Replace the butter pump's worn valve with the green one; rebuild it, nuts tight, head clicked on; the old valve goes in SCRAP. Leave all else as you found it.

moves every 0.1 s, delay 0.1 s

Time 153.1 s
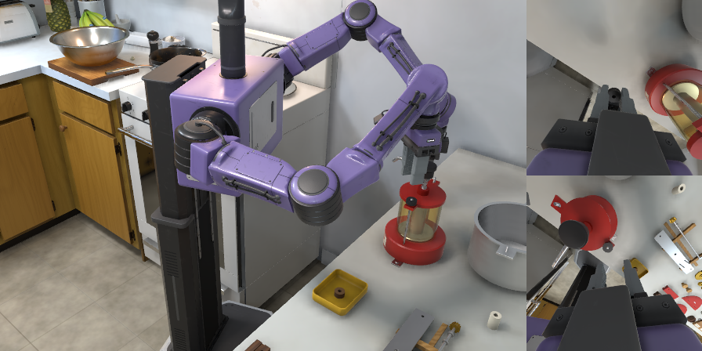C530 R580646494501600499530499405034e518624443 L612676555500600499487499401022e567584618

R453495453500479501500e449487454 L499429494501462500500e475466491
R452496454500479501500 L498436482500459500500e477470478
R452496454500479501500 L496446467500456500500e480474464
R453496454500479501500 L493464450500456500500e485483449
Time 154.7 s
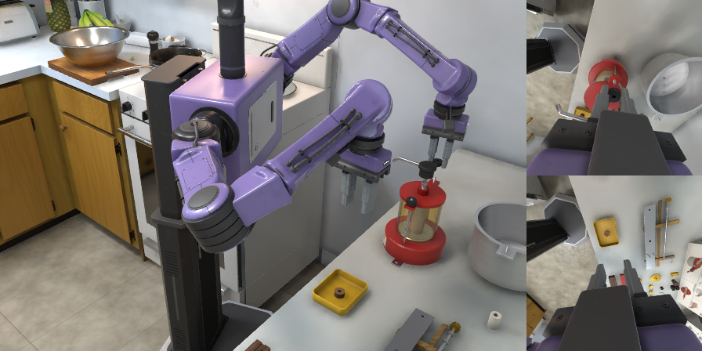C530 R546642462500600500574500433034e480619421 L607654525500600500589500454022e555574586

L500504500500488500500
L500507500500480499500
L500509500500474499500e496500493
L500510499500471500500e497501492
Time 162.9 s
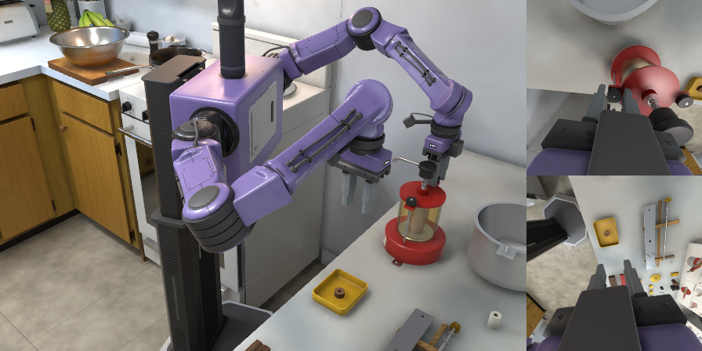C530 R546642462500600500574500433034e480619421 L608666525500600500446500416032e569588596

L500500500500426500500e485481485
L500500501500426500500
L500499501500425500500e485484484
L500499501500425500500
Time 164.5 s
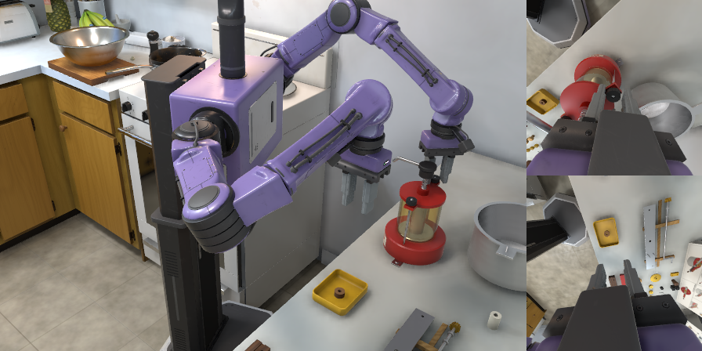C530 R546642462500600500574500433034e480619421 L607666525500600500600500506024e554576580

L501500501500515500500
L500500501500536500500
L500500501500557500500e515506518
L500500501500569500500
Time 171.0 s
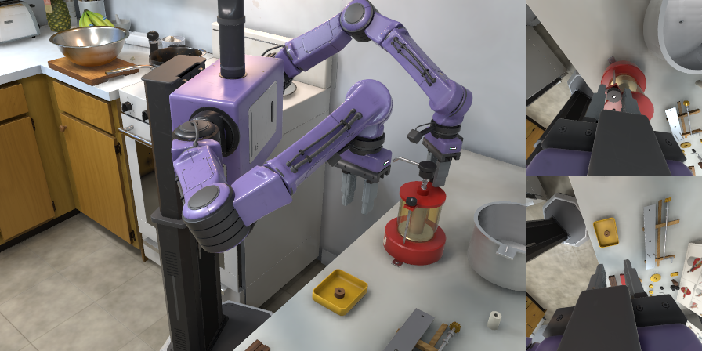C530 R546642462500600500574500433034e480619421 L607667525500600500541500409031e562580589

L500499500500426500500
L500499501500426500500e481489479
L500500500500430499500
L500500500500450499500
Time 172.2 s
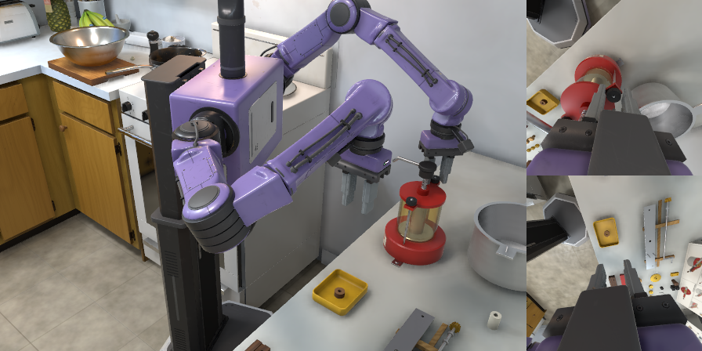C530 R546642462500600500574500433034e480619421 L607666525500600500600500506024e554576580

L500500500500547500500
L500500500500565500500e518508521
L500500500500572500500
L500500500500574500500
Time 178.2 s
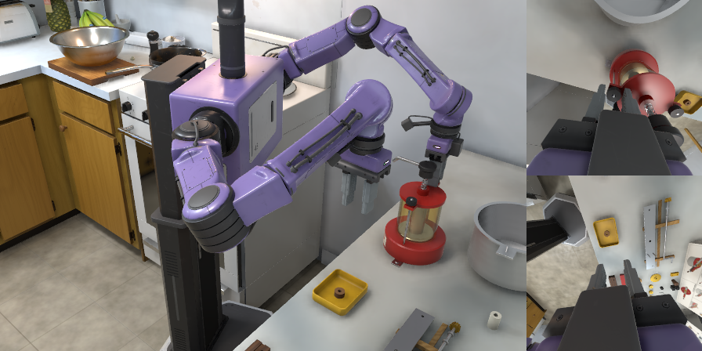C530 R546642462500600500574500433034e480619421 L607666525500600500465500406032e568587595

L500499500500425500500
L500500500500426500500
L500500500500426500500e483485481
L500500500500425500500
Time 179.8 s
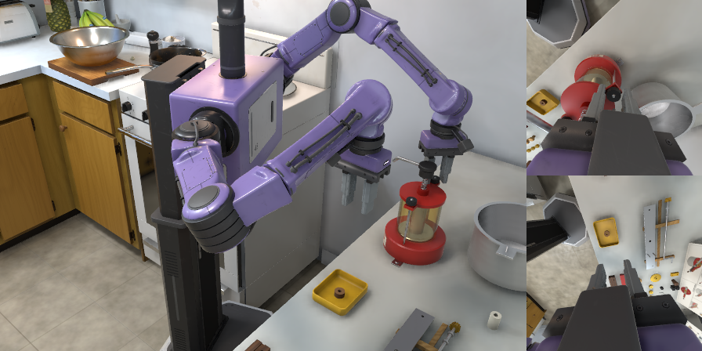C530 R546642462500600500574500433034e480619421 L607666525500600500600500504023e555576581

L500500500500547500500
L500500500500564500500e517509520
L500500500500572500500
L499500500500574501500
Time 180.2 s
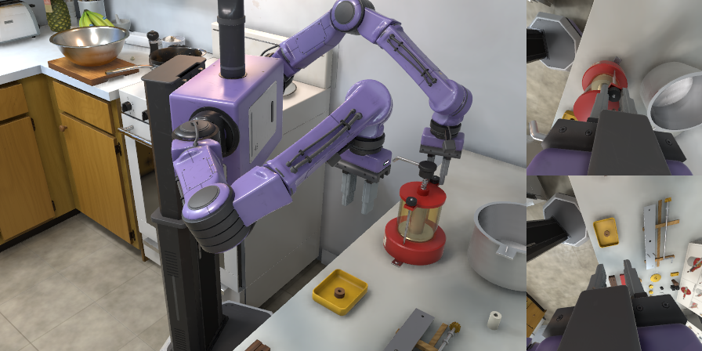C530 R546642462500600500574500433034e480619421 L608666525500600500583500444023e559578586

L499500500500575501500e520515522
L499500500500575501500
L499500501500575501500e519519521
L500500501500575501500
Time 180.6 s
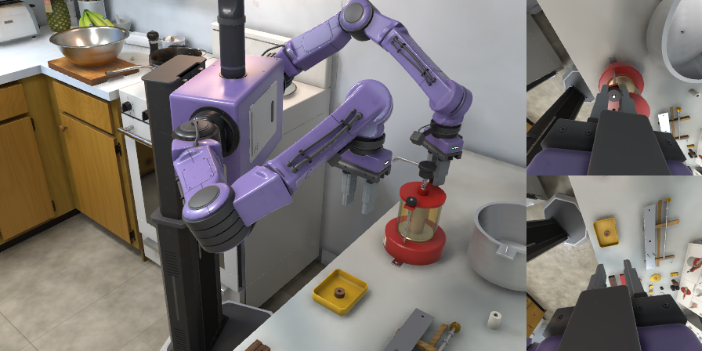C530 R546642462500600500574500433034e480619421 L607666525500600500510500400022e566583593

L500500501500575501500e516521517
L500500501500575500500
L500500501500575500500e514521514
L500500501500575500500
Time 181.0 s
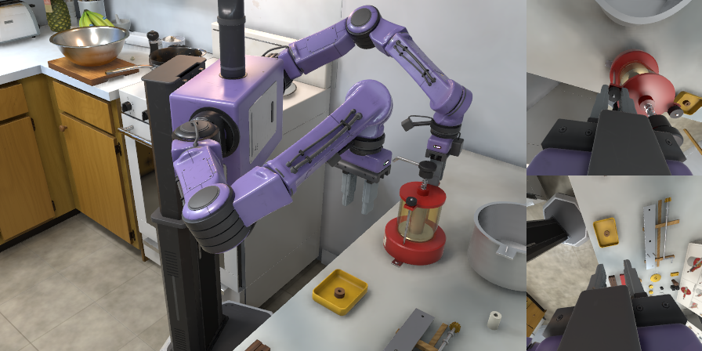C530 R546642461500600500574500433034e480619421 L607666525500600500429500429022e571590598

L500500501500574500500e513523512
L500500501500574500500
L500500501500575500500e511524509
L500500501500575500500
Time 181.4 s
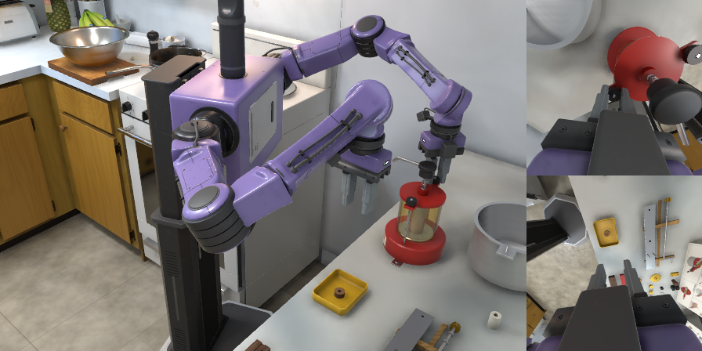C530 R546642461500600500574500433034e480619421 L607666525500600500400500498022e574596601

L500500501500575500500e509524506
L500500501500575500500
L500500501500575500500e508524504
L500501500500575500500
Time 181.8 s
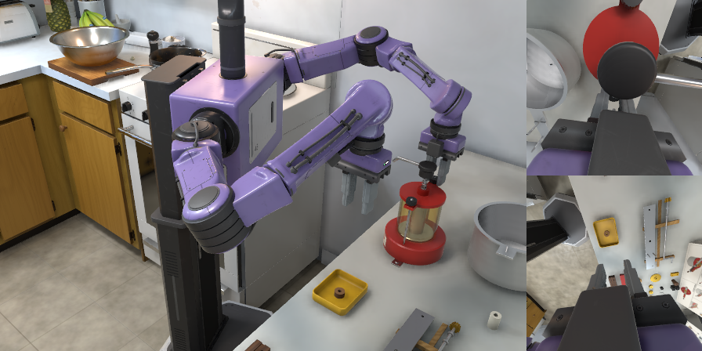C530 R546642461500600500574500433034e480619421 L608666525500600500443500582022e577605604

L500501500500576500500
L500501501500576500500e505522502
L500501501500576500500
L499501501500576500500e504524502
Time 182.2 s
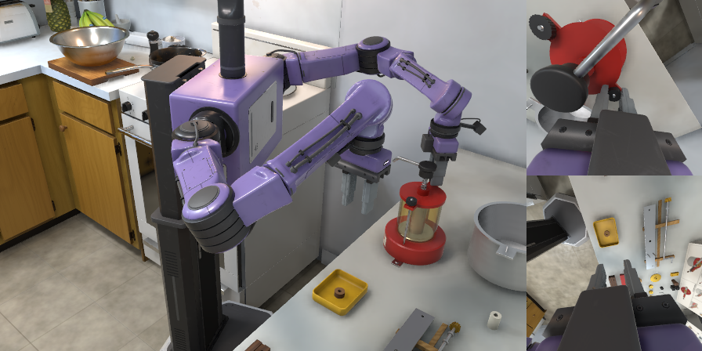C530 R546642461500600500574500433034e480619421 L608666525500600500527500596022e579612605

L499501501500576500500
L499501501500576500500e503523498
L499501501501576500500
Re500500500 L500501501501576500500e501523497
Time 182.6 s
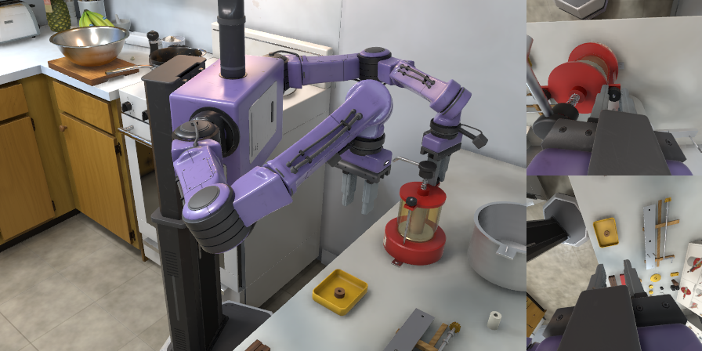C530 R546642461500600500574500433034e480619421 L607666525500600500591500542022e580619605

L500501500500573500500
L500501500500553501500
hold
L500501500500511500500
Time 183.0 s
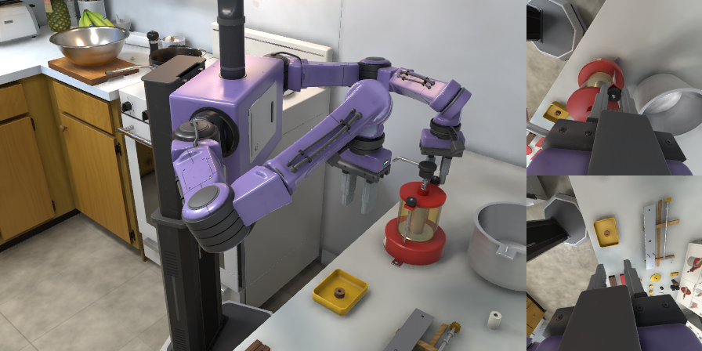C530 R546642462500600500574500433034e480619421 L608666526500600500597500478023e580624604

hold
hold
hold
R500500500500500500540 L499501500500500500511
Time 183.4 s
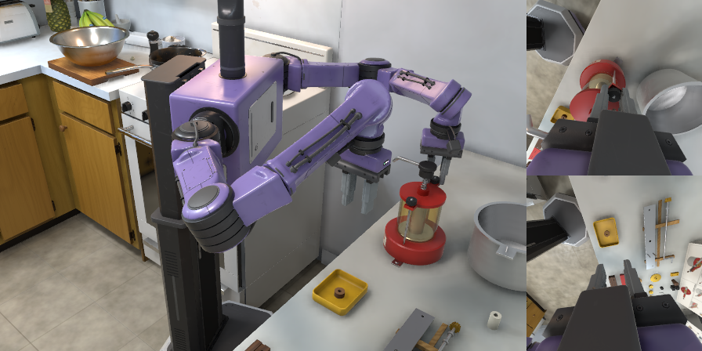C530 R546642462500600500574500433034e480619421 L608666526500600500597500475023e580625604

R500500500500500500540
R500500500500500500539
hold
L500499500
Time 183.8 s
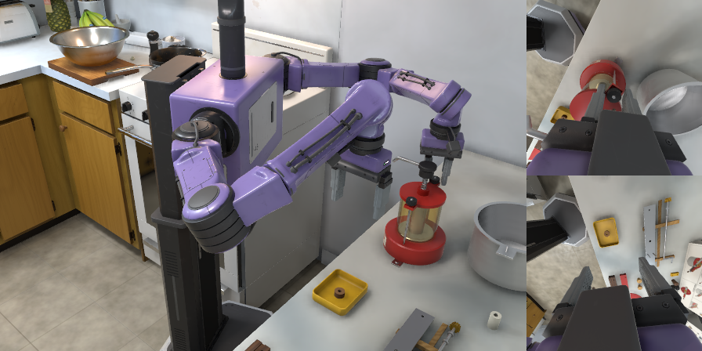C530 R546642462500600500574500433094e480619421 L607667526500600500597500474034e580625604

hold
L500495500500496500500
L500488500500489500500
L500477500500479500500e500483497
L500465500500469500500e498472498
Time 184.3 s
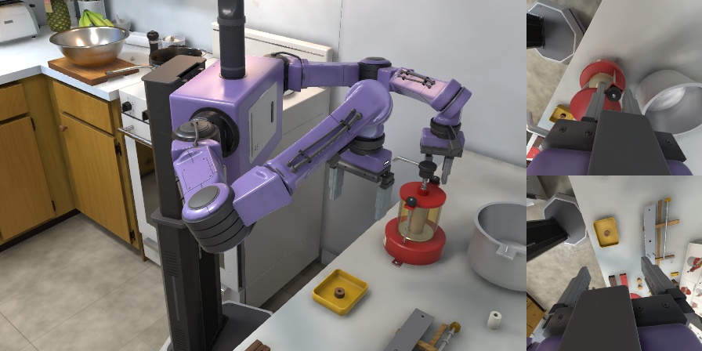C530 R546642462500600500574500433094e480619421 L608664526500600500598500481034e580622604

L499457500500463500500e497466496
L499454500500460500500e495462495
L499458500500463500500e494465495
L500466500500469500500e494472496
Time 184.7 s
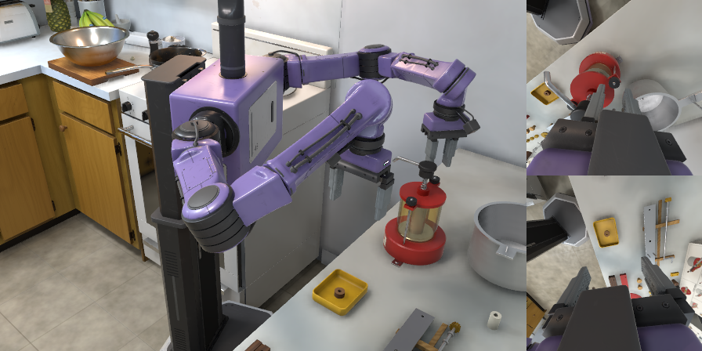C530 R546642462500600500574500433094e480619421 L607651525500600500597500523034e579610603

L500477500500479500500
hold
hold
hold
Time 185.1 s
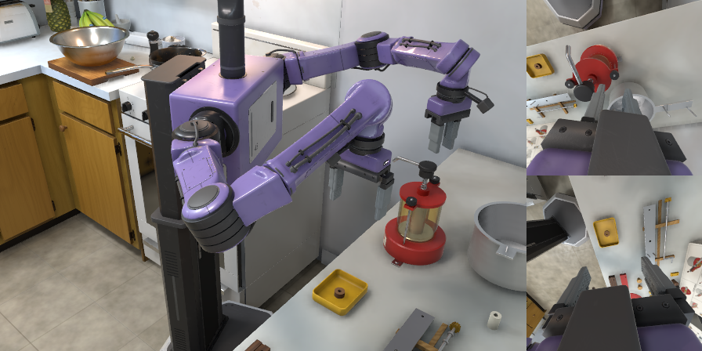C530 R546642462500600500574500433094e480619421 L607643525500600500589500546034e577605602

hold
L507500510500496500540
L514499520500491500540
L525499535500484500540
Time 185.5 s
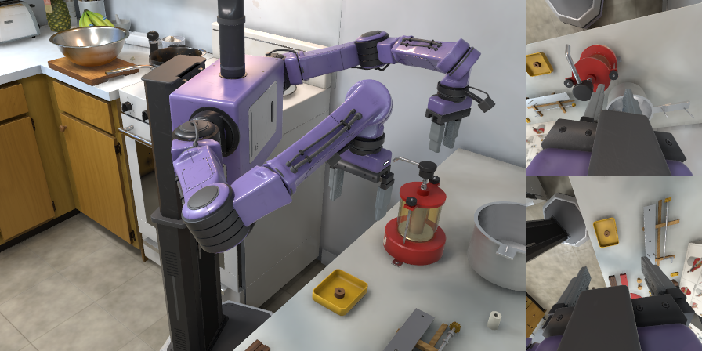C530 R546642461500600500574500433094e480619421 L609643528500600500587500549066e577605604

L532498546500480500527
L537499554500477500500e499501531
L538498556500475500500e498502529
L539498556500475500500e497502526
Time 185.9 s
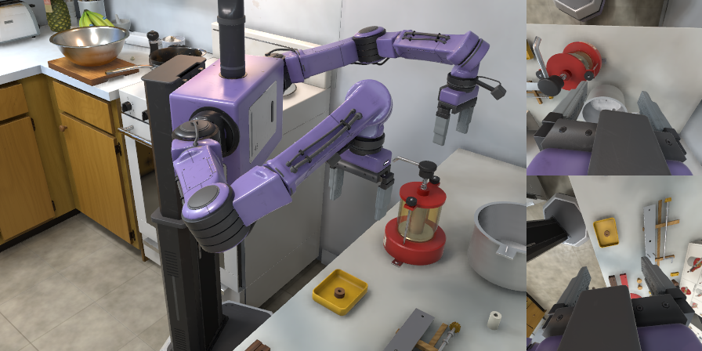C530 R546642462500600500574500433094e480619421 L621643544500600500572500570093e577605614

L538498555500475500500e497501522
L538498555500475500500e497501519
L537499553501476500500
L531499545501480500500
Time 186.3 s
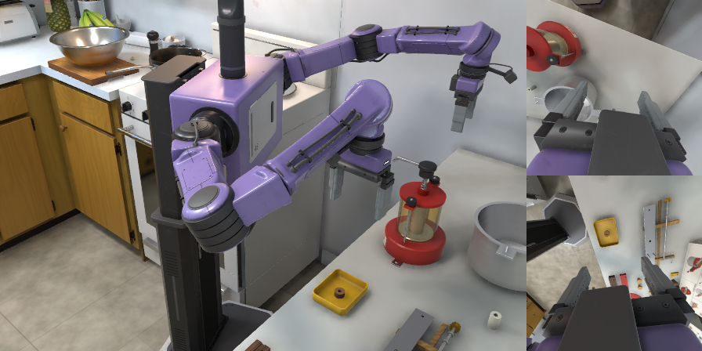C530 R546642462500600500574500433094e480619421 L634642562500600500548501588093e576605620

L524499534501485499500
R500500500 L513499519500491499500
L506499509
hold
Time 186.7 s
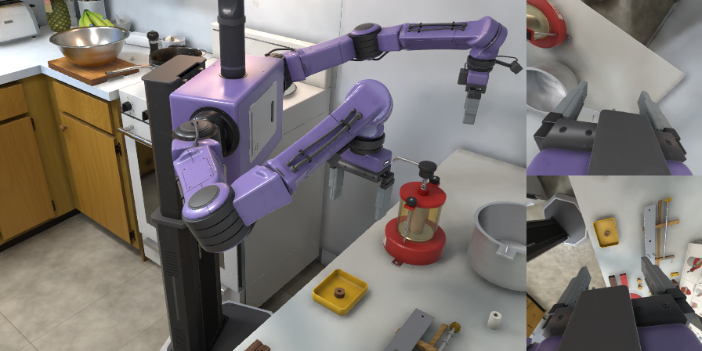C530 R546642462500600500574500433094e480619421 L641642571500600500536500593093e576605622

hold
hold
hold
hold
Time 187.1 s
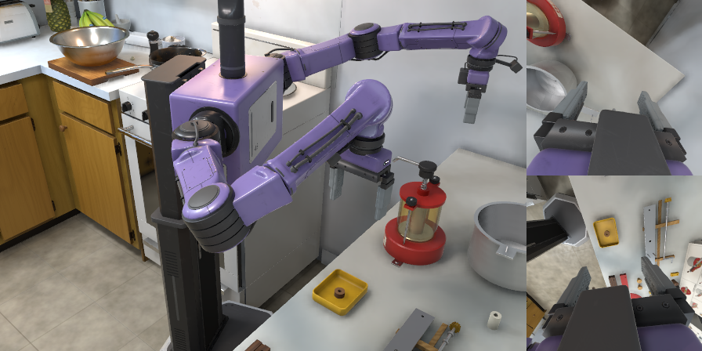C530 R546642462500600500574500433094e480619421 L641642571500600500536500593093e576605622

hold
hold
hold
hold
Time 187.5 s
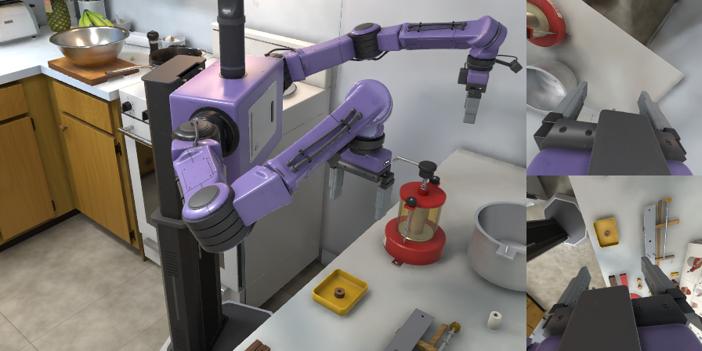C530 R546642462500600500574500433094e480619421 L641642571500600500536500593093e576605622

done
